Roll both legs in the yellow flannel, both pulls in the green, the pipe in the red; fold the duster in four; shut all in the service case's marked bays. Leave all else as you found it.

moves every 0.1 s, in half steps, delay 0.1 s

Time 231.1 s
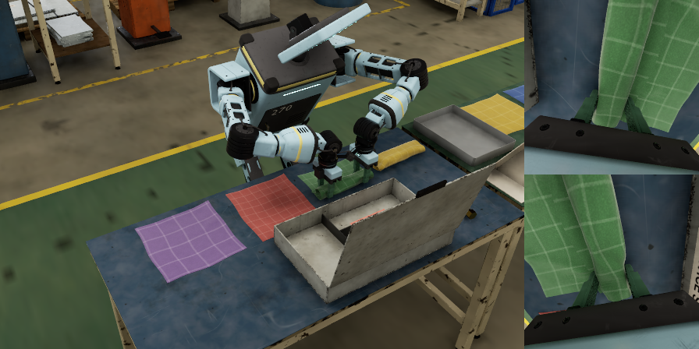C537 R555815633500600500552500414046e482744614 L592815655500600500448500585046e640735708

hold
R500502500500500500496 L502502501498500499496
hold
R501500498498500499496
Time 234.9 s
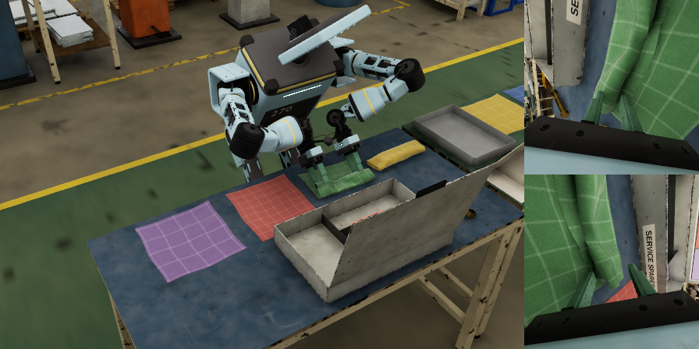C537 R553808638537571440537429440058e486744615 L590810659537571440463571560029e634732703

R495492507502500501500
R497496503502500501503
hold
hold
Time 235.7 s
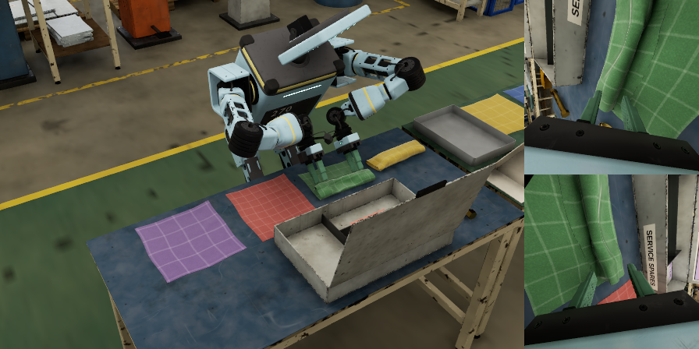C537 R552806640535575443539433436055e485743615 L589808660536572441462569562036e635731703

R495490507515500511500 L495486511510500507500
R498494505516500509493 L497488507514500508500
R498494505516500509500 L498490505519500511500
R498494505517500510496 L497490507523500512500
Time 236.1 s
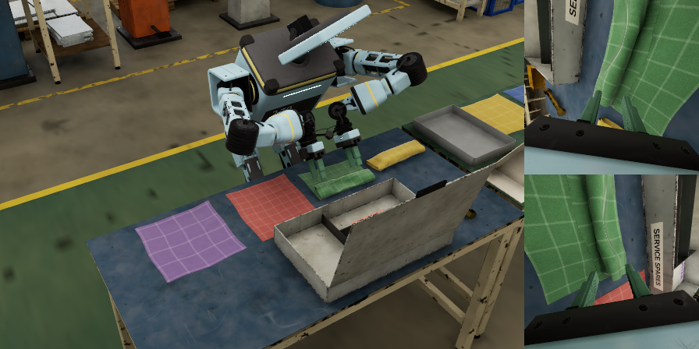C537 R551804641528584454544446428048e482740614 L588805663531581449458559569036e637727707

R498494505519500511500 L496490509525500513500
R497496503519500511496 L494494508525500513500
R497498503517500510500 L495496507524500515500e508486517
R496500505517500512495e494492499 L496496505524500515500e511490516
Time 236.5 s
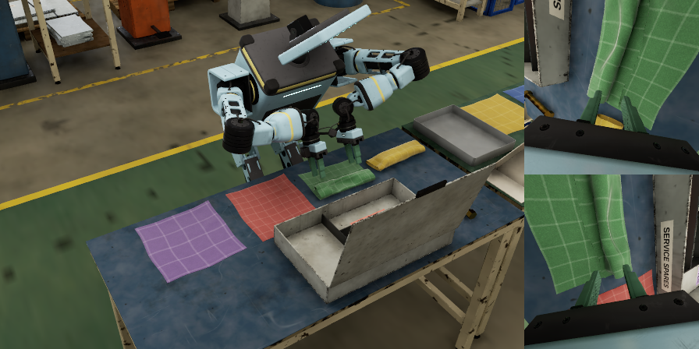C537 R550803642522591465547459422040e479739614 L586803664523590463453543577036e639725710

R498500505520500513500 L497498507524500515500
R498500505522500514496 L497502507522498514496
R497504507523500512500 L497504507523500512500
R498502505521500512500 L495504507521500512500
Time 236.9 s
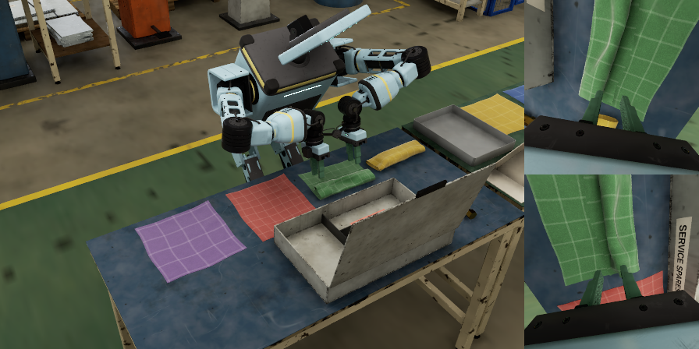C537 R549803644511598482551479416031e478739614 L586803666511598482449521584032e642725713

R496502505517500510500 L496502505517500510500
R497500503512500508500 L499500502512500508500
R499500502
hold
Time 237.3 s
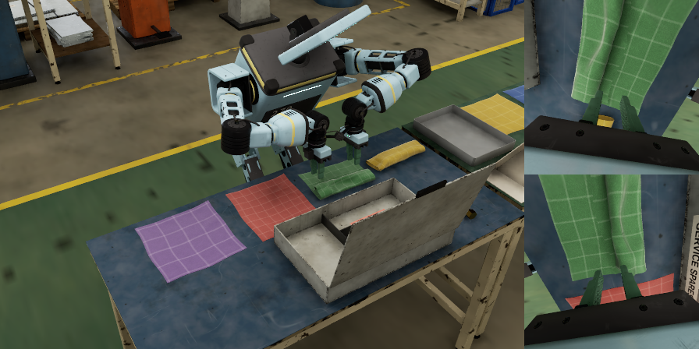C537 R549803644506599491551489415031e478740614 L585803666505599491448511585032e642726713

L499500502500500500500
hold
R500502500500500500496 L500502500500500500497
R499508502 L500508500
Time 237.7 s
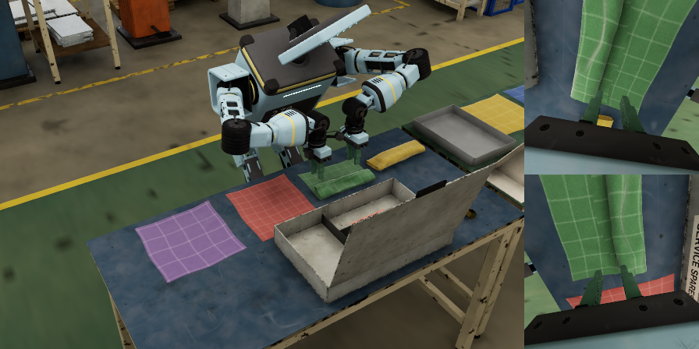C537 R549804645506599491551489415027e478740614 L585804667505599491448510585029e642726713

R499514502500500500497 L500516500500500500497
R498524504 L500526500
R496532505 L500532500
R496532505 L500532500e497512492
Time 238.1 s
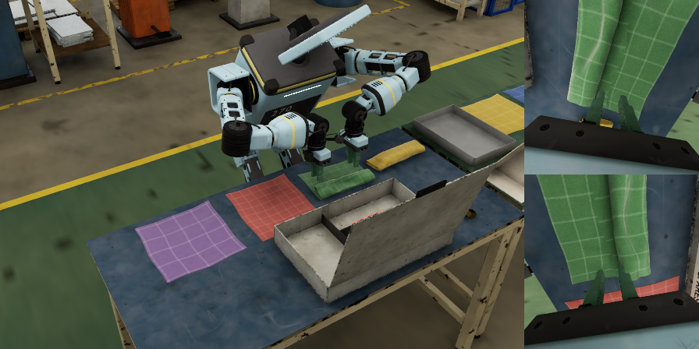C537 R548809645506599491551489415024e478743614 L585809667505599491448510585026e642730712

R498530504 L501528498
R499524502e504506500 L500522500
R500520500500500500497 L500518500
R500514500 L500514500
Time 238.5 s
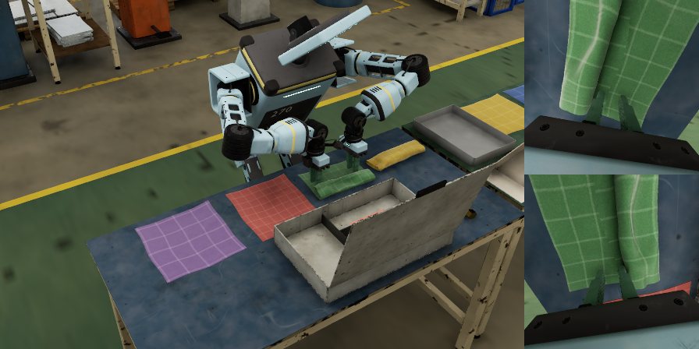C537 R548814646506599491552489415024e479745613 L585814667505599491448510585026e642732711

R500510500 L500510500
hold
hold
hold
R499504502502500501505 L499504502
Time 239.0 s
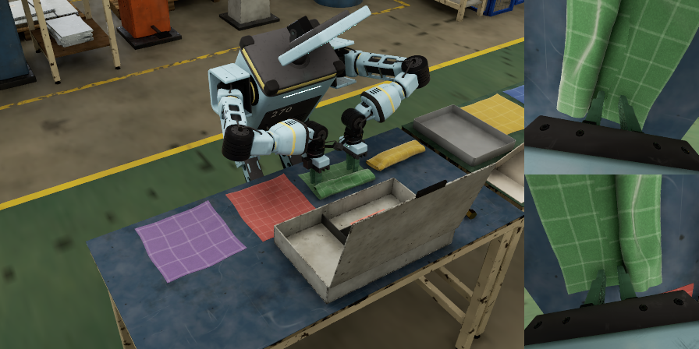C537 R548815646506599491552489415021e479746613 L585815667505599491448510585026e642733711

R498504504502500501508 L498504505500500500505
R497504503 L497504507
R497504503499500502504 L497506507502500501503
R497504503 L497506507
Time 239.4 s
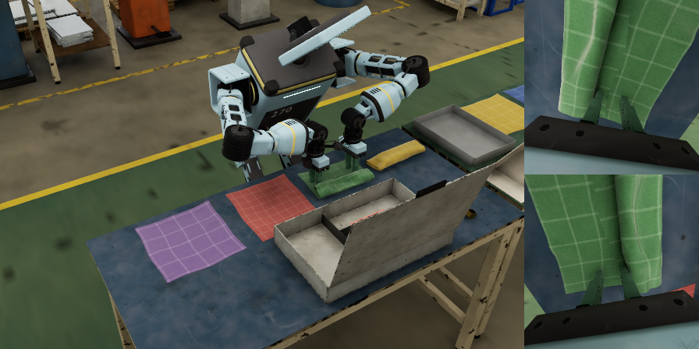C537 R548815646505599492552490415033e479746613 L584815667505599491448510585034e642733711

R497504503502500501504 L497506507502500501504
R497504503 L496504509
R498504504500500500504 L496506509503500499505
R498504505500500500500 L497504507
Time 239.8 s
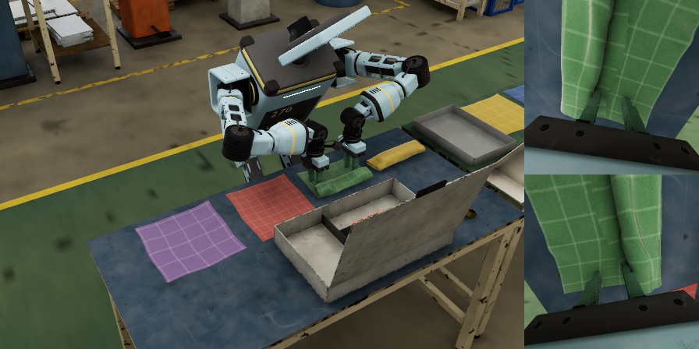C537 R547815647505600492552491415040e479746613 L584815669504600492448509585042e642733711

R496504505502500501504 L497504507500500500505
R497504503500500500500 L498504505
R497504503498500499504 L498504505498500499505
R496502505496500498500 L498504505497500497500
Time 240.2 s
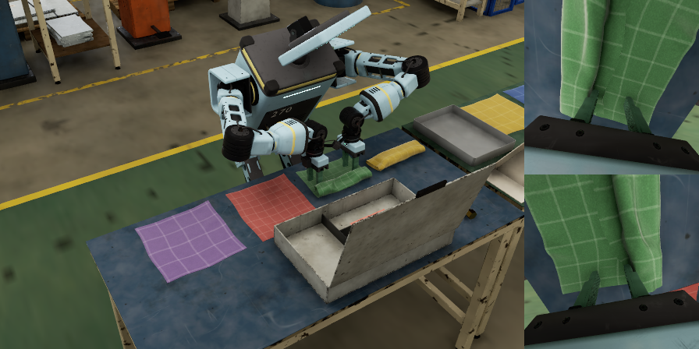C537 R547815648505600492552491415047e479746613 L583815670504600492448509585050e642733711

R496502505496500498504 L498504505497500497505
R498502504495500498500 L497502507495500498500
R498502504495500498505 L499502506495500498506
R496502505495500498500 L499502506495500496500e493494495
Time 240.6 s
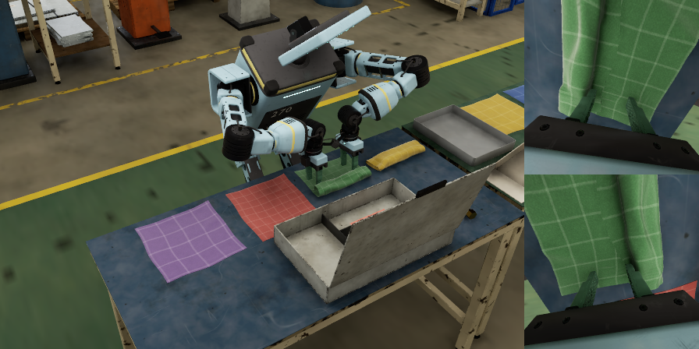C537 R546814649507599489551487415055e479745613 L582814671506599489448513585059e642732711

R497502503496500498504 L498502505495500496506e495490496
R497502503497500497500 L498502505495500498500
R497502503495500496500 L498502505496500498500
R497502501496500498500
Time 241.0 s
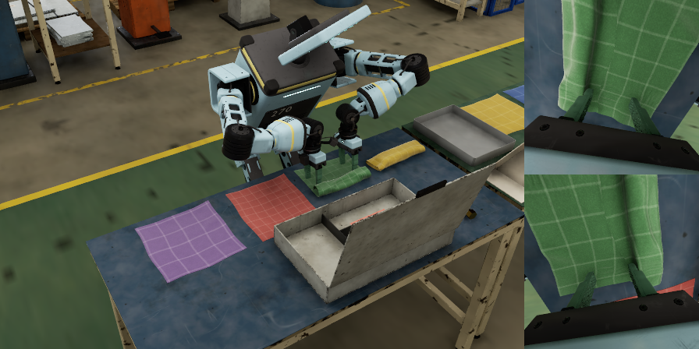C537 R546814649509599486551484416058e479745614 L582814672508599486448516584065e641731711

hold
hold
R497498503 L498498504
R496490505500500500497 L498490505498500499497
R496484505500502500500 L497484507500498500500
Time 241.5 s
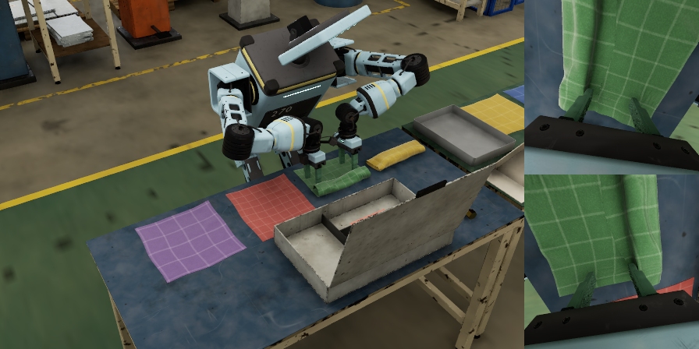C537 R545814650509599486551483416058e479744614 L581813673508599486449517584065e641730711

R495482507502506501500 L498482510502494501497
R492482508505510502500 L498482510505490504500
R493482506507512503497 L496482509505488504496
R493484506508514501500 L496486509505486504500
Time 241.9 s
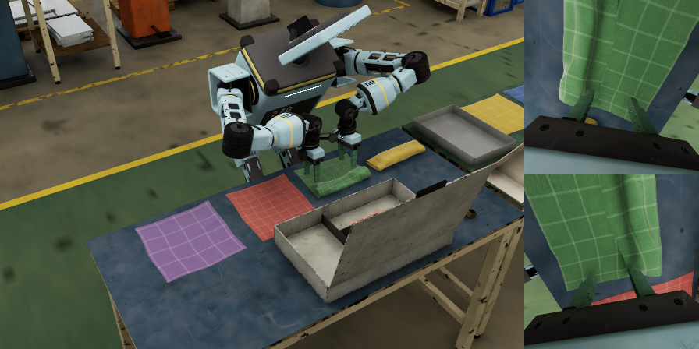C537 R544810651508599487548485413055e479743614 L581810674507599487445515582060e642729712

R492488508506516501500 L498488510505484504500
R493490510505518502500 L498490510505482504500
R495492511505520502497 L498492510505482504496
R495494511504522500500 L500494511503478503500
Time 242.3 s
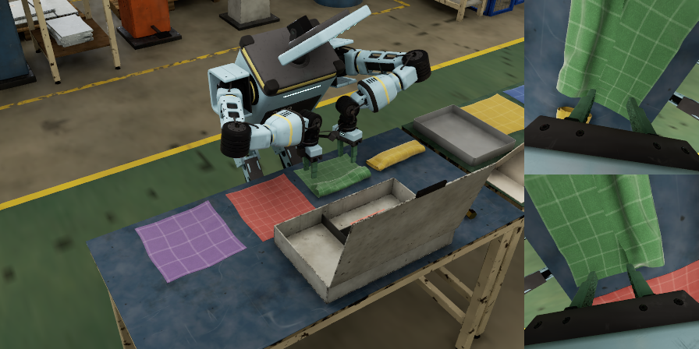C537 R543807653505600492535491407049e478742613 L580807677505600492434510574052e642728713

R492494512504524500500 L500496511503474503500
R492494512504526502500 L499494513503474503500e504494506
R492494512504528502497 L499494513503472503496e504494506
R492496512504530502500 L499496513503470503500e504494506
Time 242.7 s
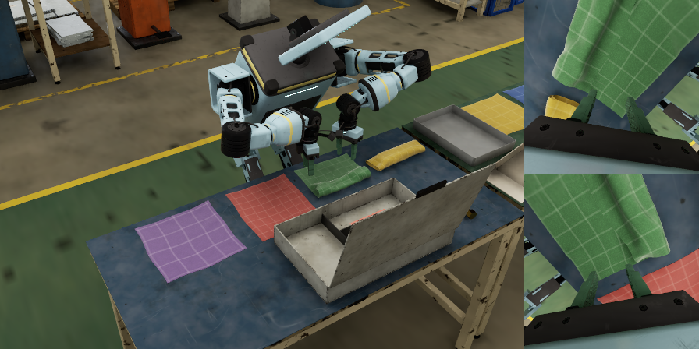C537 R541805656503600494517493402046e478742614 L580805679504600495420506560048e643727714

R492496514506532501500 L499496513503468503500
R494494515506532501500 L499496513501468503500
R494496513504534502500 L501496513501466503497
R494496513502534501500 L501496513503466503500
